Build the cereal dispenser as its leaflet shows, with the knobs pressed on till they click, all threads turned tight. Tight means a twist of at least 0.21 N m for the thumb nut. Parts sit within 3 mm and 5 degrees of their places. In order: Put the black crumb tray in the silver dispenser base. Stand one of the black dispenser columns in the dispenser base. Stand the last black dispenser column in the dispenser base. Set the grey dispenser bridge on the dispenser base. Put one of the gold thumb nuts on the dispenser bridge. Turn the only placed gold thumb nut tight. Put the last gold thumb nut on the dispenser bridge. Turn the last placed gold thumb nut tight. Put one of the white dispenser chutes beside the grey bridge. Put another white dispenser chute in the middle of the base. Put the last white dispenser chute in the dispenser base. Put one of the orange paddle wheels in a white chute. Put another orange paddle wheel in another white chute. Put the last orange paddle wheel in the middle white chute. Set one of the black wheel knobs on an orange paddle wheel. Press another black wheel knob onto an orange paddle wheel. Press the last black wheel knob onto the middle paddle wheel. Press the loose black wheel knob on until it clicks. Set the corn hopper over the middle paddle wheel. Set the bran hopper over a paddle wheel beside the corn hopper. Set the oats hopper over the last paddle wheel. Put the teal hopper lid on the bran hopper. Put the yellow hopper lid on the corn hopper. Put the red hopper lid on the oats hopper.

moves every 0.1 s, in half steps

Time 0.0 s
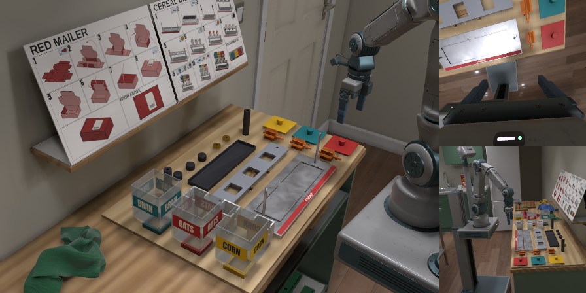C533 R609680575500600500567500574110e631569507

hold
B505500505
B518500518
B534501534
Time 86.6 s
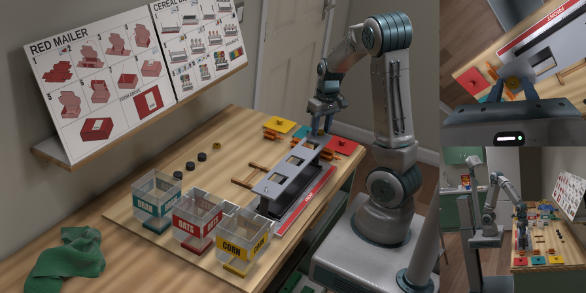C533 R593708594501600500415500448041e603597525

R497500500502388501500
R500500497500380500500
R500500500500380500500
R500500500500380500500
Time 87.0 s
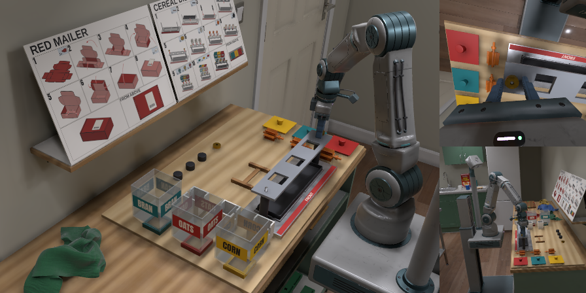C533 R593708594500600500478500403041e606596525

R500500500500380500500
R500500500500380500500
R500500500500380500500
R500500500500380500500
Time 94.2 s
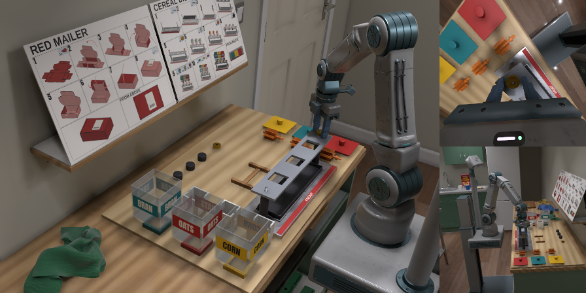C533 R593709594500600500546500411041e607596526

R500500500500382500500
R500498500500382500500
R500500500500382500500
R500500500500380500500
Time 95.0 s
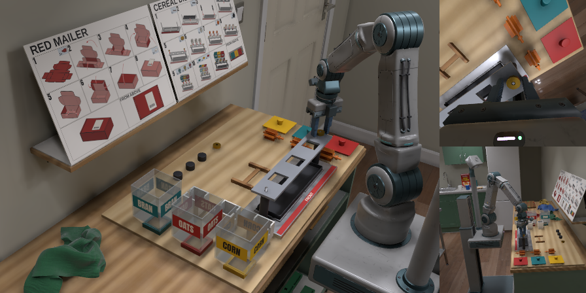C533 R593709594500600499585500552041e611596527

R500500500500382500500
R500500500502382501500
R500500500502380501500e517498504
R501500498500380500500
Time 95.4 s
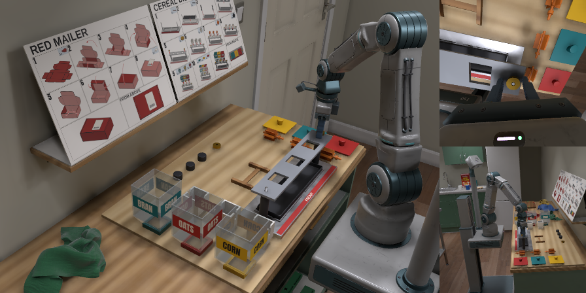C533 R593709594500600500519500598041e613596527

R503500500501382498500
R500500500501382498500
R500498500500382500500
R500500500500382500500
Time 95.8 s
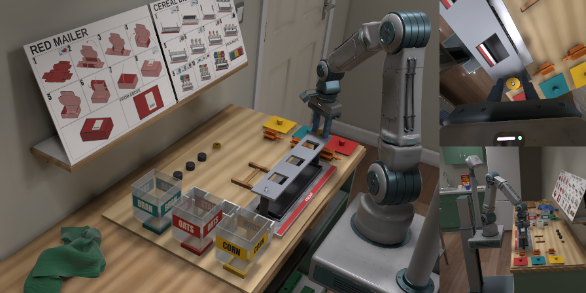C533 R593709594500600500442500581041e615596528

R502500501500380500500
R500500500500380500500
R500500500500382500481
R500500500500414500500
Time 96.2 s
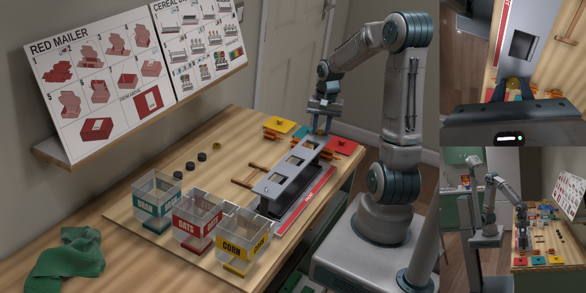C533 R593709594500600500401500514029e617596529

R500500500500458500500
hold
R499500502500502500492
R499500502500532500500
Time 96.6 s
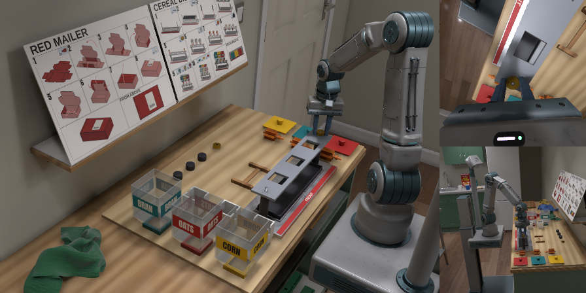C533 R593709594500600500400500506029e617596529

R499500502500574500500
R499500502500602500500
R500500500500612500500
R500500500500612500500
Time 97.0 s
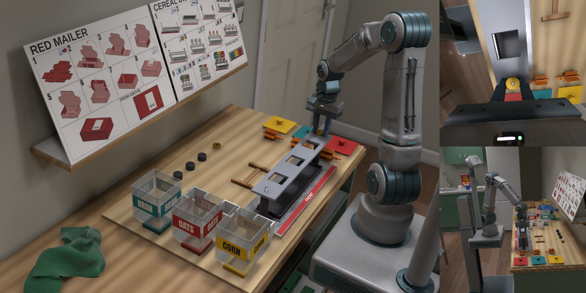C533 R593709594500600500427500568029e616596528

R500500500500612500500
R500500500500612500500
R500500500500614500500
R500500500500614500500
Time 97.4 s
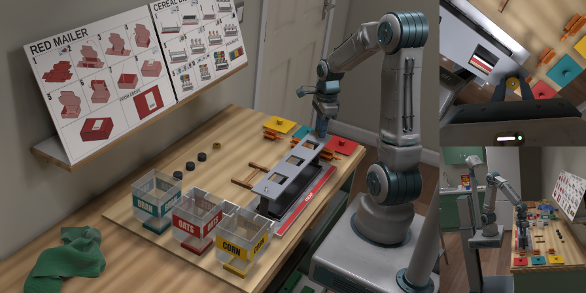C533 R593709594500600500496500600029e614596528

R500500500500612500500
R500500500500612500500
R498500499500612500500
R498500499500612500500
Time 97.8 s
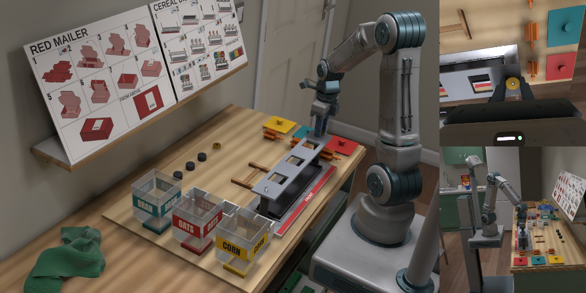C533 R593709594500600500567500574029e612596527

R498500499500612500500
R498500499500602500500
R498500499500588500500
R498500499500576500500
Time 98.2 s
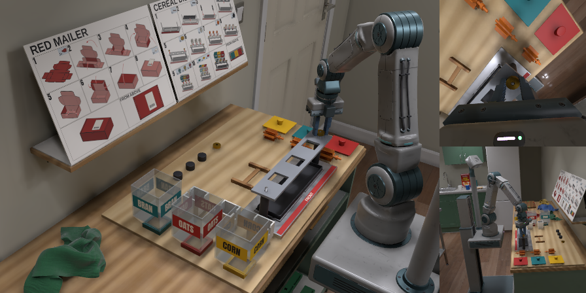C533 R593709594500600500599500517029e610596527

R498500499500574500500
R498500499500574500500
R498500499500574500500
R500500500500500500500
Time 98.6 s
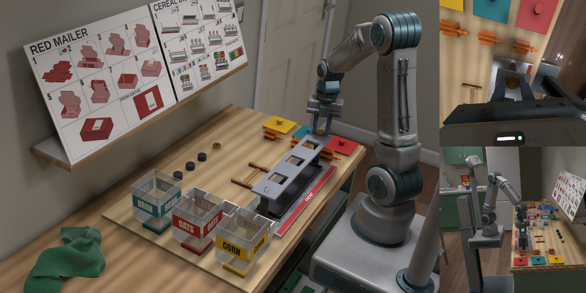C533 R593709594500600500595500470029e609596526

hold
hold
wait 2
R500500500500504500504
R500500500500522500500
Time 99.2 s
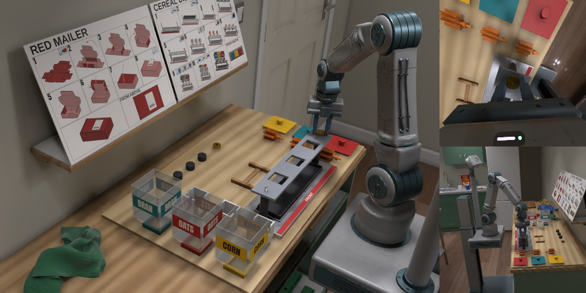C533 R593709594500600500599500485028e609596527

R500500500500540500500
R500500500500536500500
hold
R500500500500504500490
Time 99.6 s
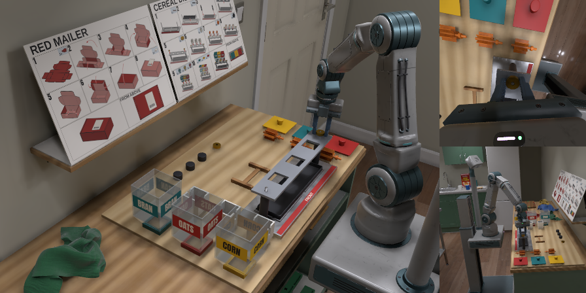C533 R593709594500600500594500467029e609596526

hold
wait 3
R500500500500516500500
R500500500500526500500
R500500500500524500500
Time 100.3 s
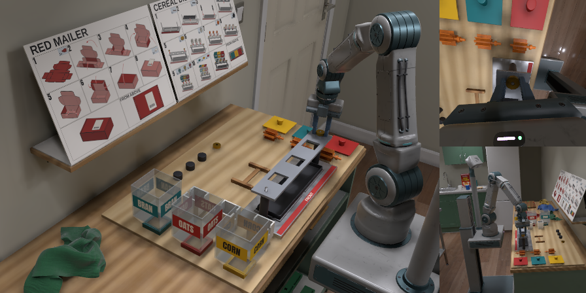C533 R593709594500600500591500459029e609596526

hold
hold
hold
R500500500500512500500
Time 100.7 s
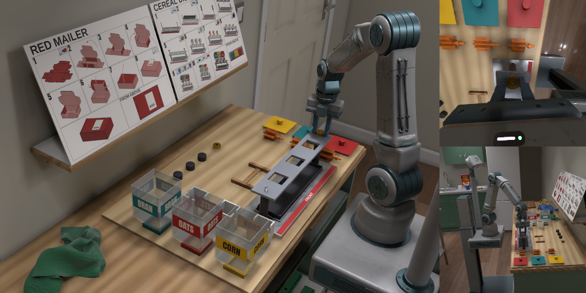C533 R593709594500600500589500455029e608596526

R500500500500520500500
R500500500500518500500
hold
hold
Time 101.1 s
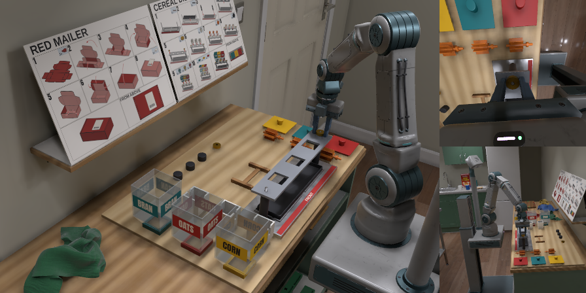C533 R593709594500600500585500447029e608596526

R500500500500520500500
R500500500500536500500
R500500500500530500500
hold
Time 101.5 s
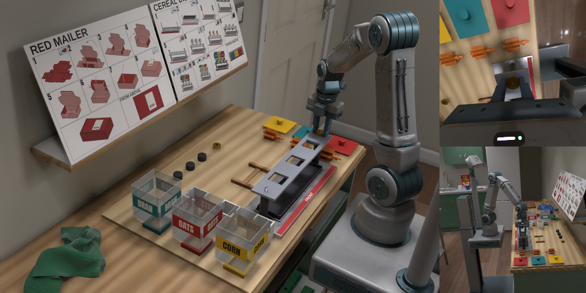C533 R594709594500600500575500434028e608596526

R500500500500502500504
hold
hold
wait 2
R500500500500528500500
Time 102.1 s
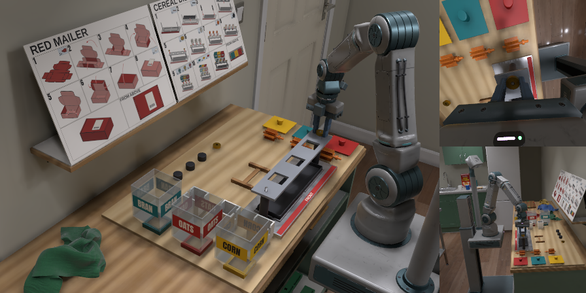C533 R594709594500600500574500432028e608596526

R500500500500552500500
R500500500500544500500
hold
hold
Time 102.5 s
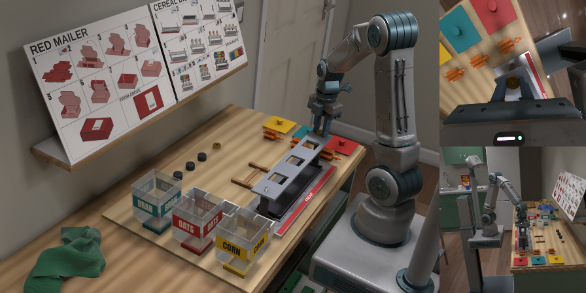C533 R594709594501600500556500417028e607596526

R499500502500504500500
hold
hold
hold
R499500502500502500516
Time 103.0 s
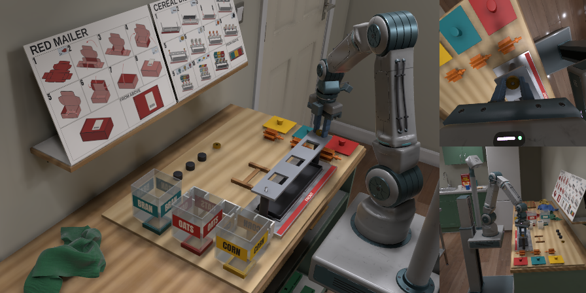C533 R594709594501600500555500417028e607596526

hold
hold
hold
R501486498
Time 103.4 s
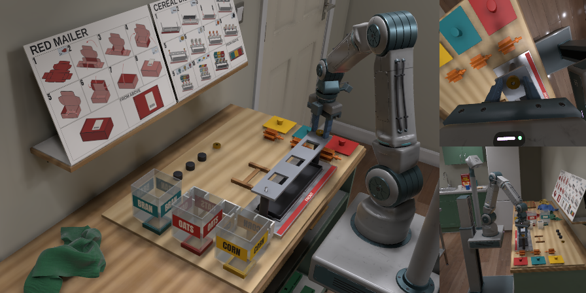C533 R593709594501600500555500416044e607596526

R501464498
R490448502502492501500
R469452508500480503500
R443468517502464504500
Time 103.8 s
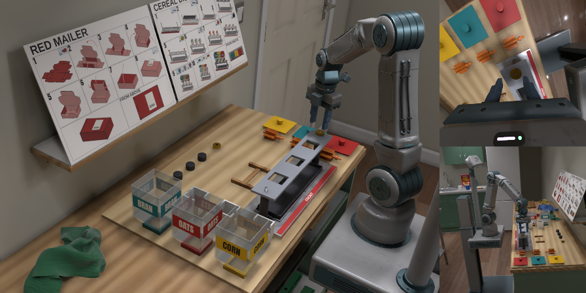C533 R590700595499600500562501421044e609595522

R419486523503448503500
R405496526505438504504
R398500528506436505500
R400500530506436505500
